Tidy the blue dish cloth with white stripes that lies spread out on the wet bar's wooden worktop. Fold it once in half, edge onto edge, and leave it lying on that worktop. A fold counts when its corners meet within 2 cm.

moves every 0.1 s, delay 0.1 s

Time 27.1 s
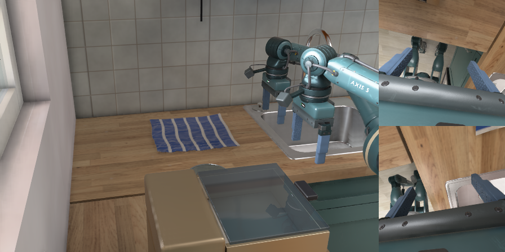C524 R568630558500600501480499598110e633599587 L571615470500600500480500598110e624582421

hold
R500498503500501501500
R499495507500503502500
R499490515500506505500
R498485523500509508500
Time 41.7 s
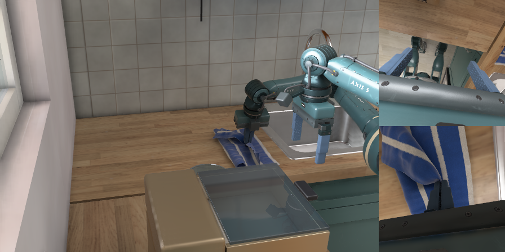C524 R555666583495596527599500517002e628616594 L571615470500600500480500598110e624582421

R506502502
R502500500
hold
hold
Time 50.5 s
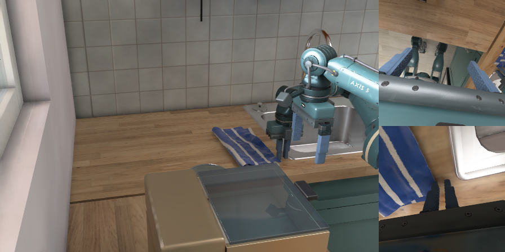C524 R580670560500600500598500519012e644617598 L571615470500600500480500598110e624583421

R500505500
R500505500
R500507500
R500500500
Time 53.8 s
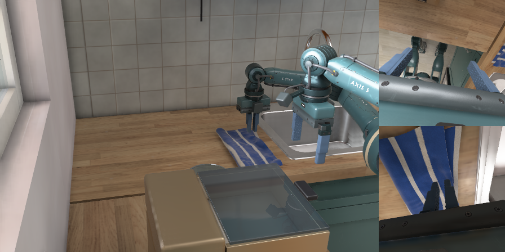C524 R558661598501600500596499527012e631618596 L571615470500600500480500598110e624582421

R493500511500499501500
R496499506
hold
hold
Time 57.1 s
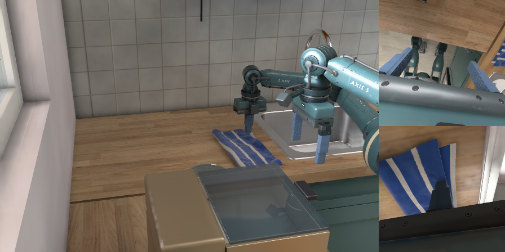C524 R557662600500600500596500528000e632618596 L571615470500600500480500598110e624582421

R509498474500496500500
R508499478500497499500
R506499485499498499500
R504499490499499500500
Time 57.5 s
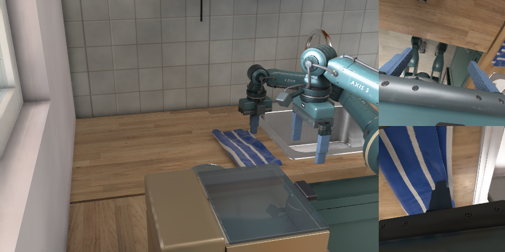C524 R561661590500600500594500533000e634620597 L571615470500600500480500598110e624582421

R502500495
hold
hold
R500502497500499500540
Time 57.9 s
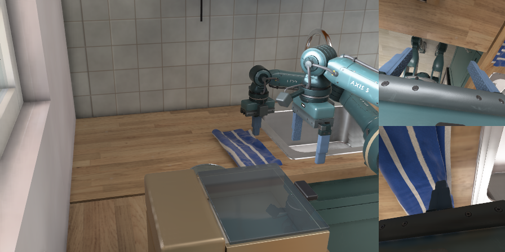C524 R561661588500600499594500534000e635620597 L571615470500600500480500598110e624582421

R501504494500498500540
R501505492501497500540
R501505493
R501507495500498500500
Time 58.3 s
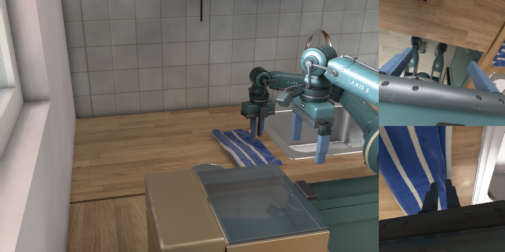C524 R562662586500600500593500536020e635621597 L571615470500600500480500598110e624582421

R501510496e500509502
R500512498e499510502
R500513500
R500511500
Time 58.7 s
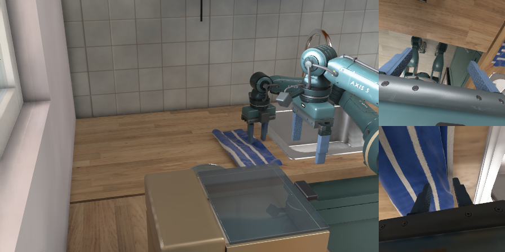C524 R562666584500600500593500538042e635623598 L571615470500600500480500598110e624583421

R501510500
hold
hold
hold
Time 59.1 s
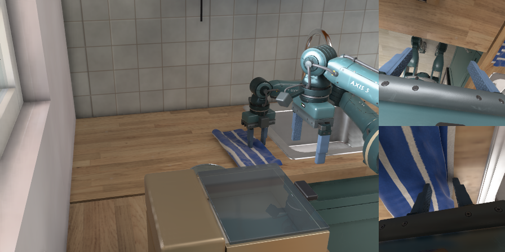C524 R562670584500600500593500538042e635625598 L571615470500600500480500598110e624583421

R500500500
R500500500500500500460
R500500500500500500460
R500500500500500500463
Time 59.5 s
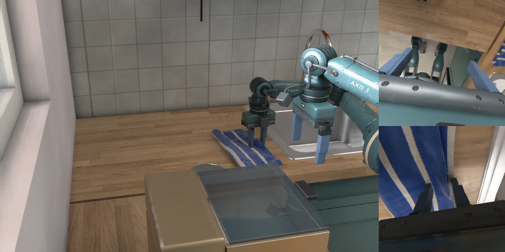C524 R562670584500600500593500538032e635625598 L571615470500600500480500598110e624583421

hold
hold
hold
hold
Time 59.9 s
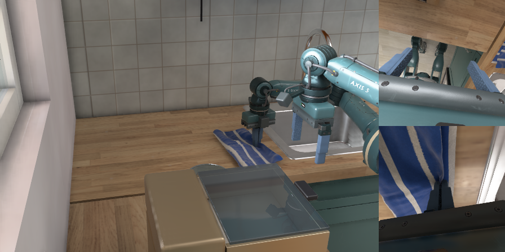C524 R562670584500600500593500538002e635625598 L571615470500600500480500598110e624583421

hold
hold
hold
hold
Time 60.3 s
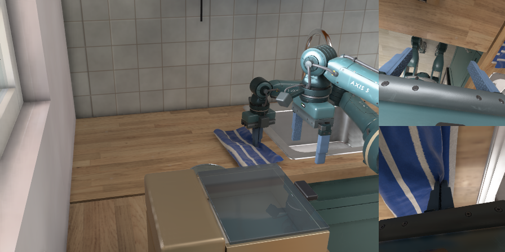C524 R562670584500600500593500538002e635625598 L571615470500600500480500598110e624583421

R500498500
R500495500500501500500
R501495498500503500500
R502497496500506500500
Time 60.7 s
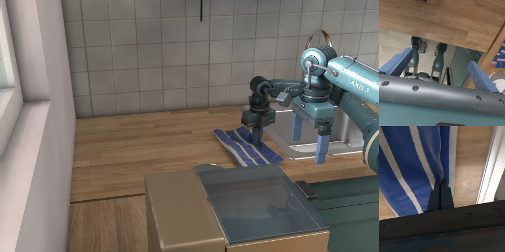C524 R562669584500600500593500536002e635624598 L571615470500600500480500598110e624583421

R503499494500508500500
R504500494500508499500
R504500494500508499500
R503500495500508500500
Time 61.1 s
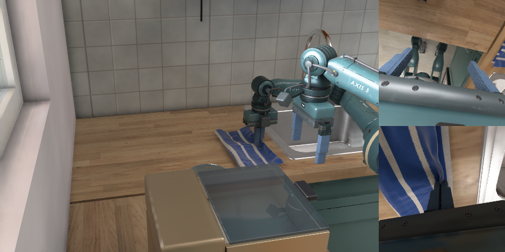C524 R563668582501600500596499526002e636623598 L571615470500600500480500598110e624583421

R501500497
hold
R500501500
hold
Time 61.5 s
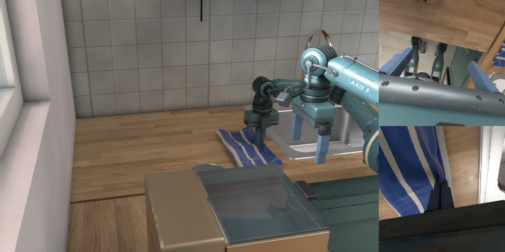C524 R564669581500600500598500521002e636623598 L571615470500600500480500598110e624583421

hold
R500500499500501500500
R499501498500503500500
R498502498500505500500
R498502499
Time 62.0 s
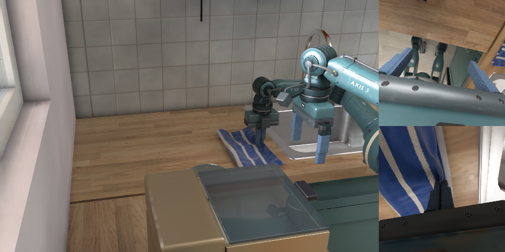C524 R564669581500600500598500519002e636623598 L571615470500600500480500598110e624583421

hold
hold
R500500500500501500528
hold
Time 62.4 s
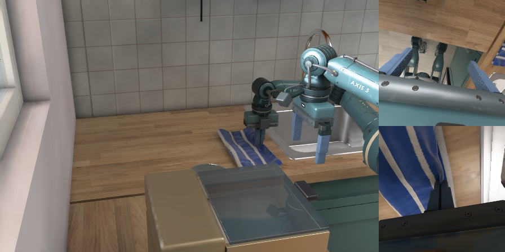C524 R563669580500600500599500517002e636623598 L571615470500600500480500598110e624583421

R500500500500500500500
hold
hold
hold
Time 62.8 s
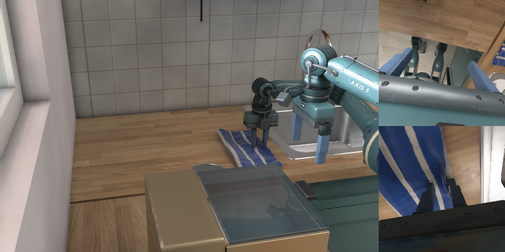C524 R563669580500600500599500516030e636623598 L571615470500600500480500598110e624583421

hold
R500498500
R501495500
R502488500
R503479500
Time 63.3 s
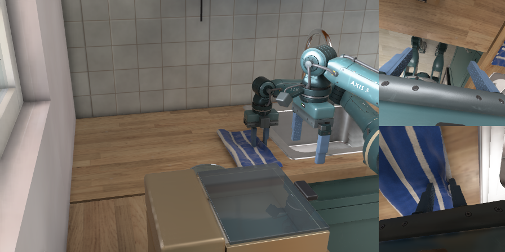C524 R564668580500600500599500516030e636623598 L571615470500600500480500598110e624583421

R503481500
R501491500
hold
hold
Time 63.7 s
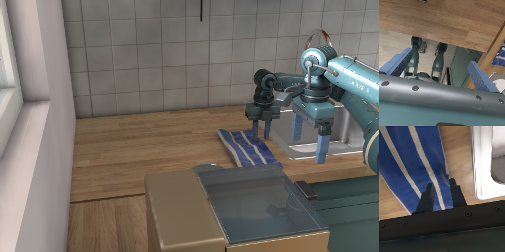C524 R564662580500600500599500516030e636620598 L571615470500600500480500598110e624583421

R500499500500500500540
R499494497500502500540e500492498
R498487494501505500540e500480494
R497476489502508500540e498470489
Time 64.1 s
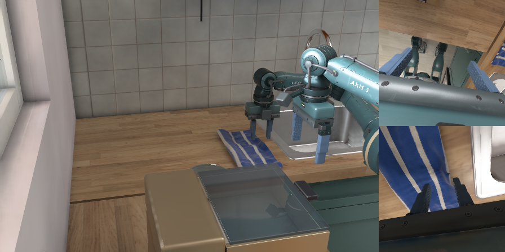C524 R564660580500600500599500514049e636619597 L571615470500600500480500598110e624583421

R496466485502511500540e495466485
R494458481502514500540
R493455480502515500539
R494457480502515500500
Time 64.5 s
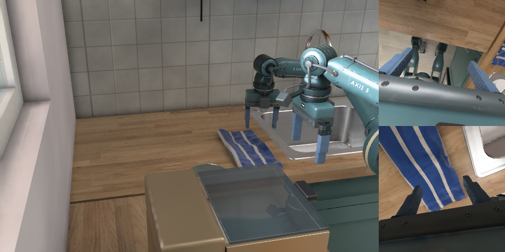C524 R562642572501600504600499493089e633600588 L571615470500600500480500598110e624583421

R495462482502513500500
R496469485502510500500
R496475489502508500500
R497483492501506500500
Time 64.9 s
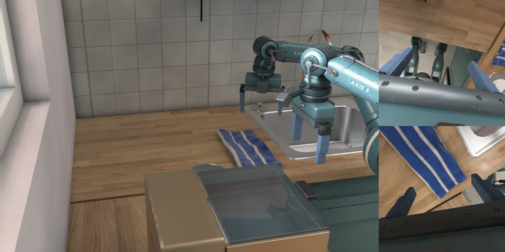C524 R560629566502600507598500479110e630592581 L571615470500600500480500598110e624583421

R499489495500504500500
R500495498
hold
hold
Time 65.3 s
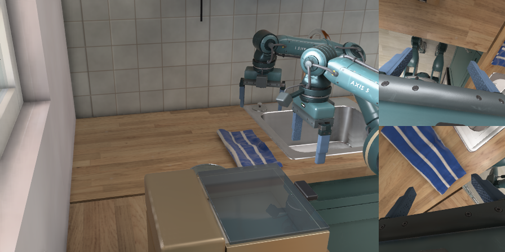C524 R559625564502600507596500474110e629588577 L571615470500600500480500598110e624583421

hold
hold
hold
hold
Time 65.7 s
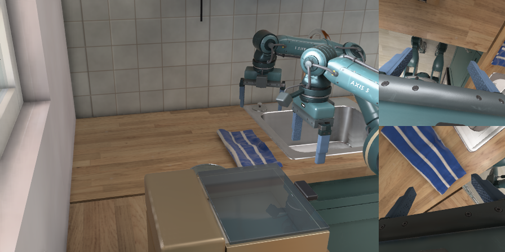C524 R559625564502600507596500474110e629588577 L571615470500600500480500598110e624583421

hold
hold
hold
hold
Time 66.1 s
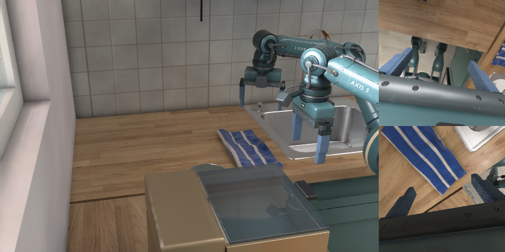C524 R559625564502600507596500474110e629588577 L571615470500600500480500598110e624583421

done
